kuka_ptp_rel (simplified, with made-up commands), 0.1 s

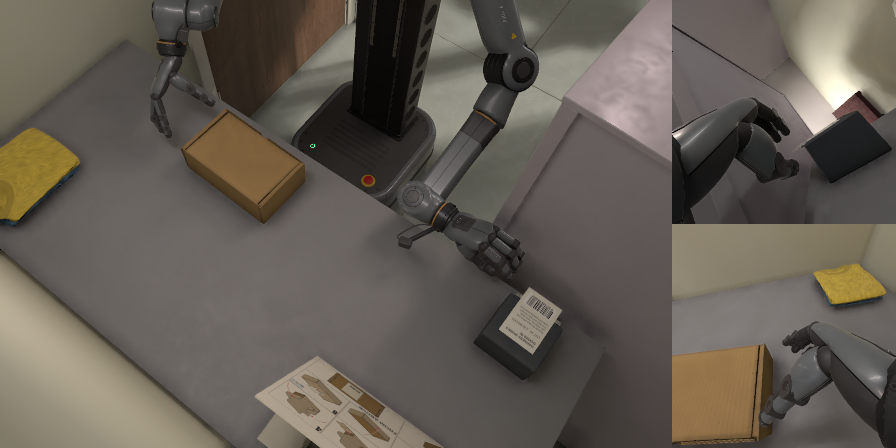R joints 8 31 -23 113 29 -63 74, 572 -130 97, 5 67 -74, 90 -35 -26, 96, tips 17 -13 122, 29 106 123, 6 107 125, -18 107 121. L joints 6 44 -26 70 -46 -94 116, 477 623 92, 5 85 -53, -4 -53 -85, 40, tips 17 -19 123, 26 -75 124, 6 -75 125, -15 -76 121. Torso joints 652. Base. Camera 1022 601 1146, -37 -26 -89, -59 81 1

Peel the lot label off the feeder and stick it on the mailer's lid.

R: PTP_REL {A1 0.04, A2 -0.03, A3 -0.04, A4 -0.02, A5 -0.05, A6 -0.03, A7 0.03}
L: PTP_REL {A1 0.43, A2 0.02, A3 -0.20, A4 -2.34, A5 -0.26, A6 1.07, A7 1.52}
L: GRIP(40.0)
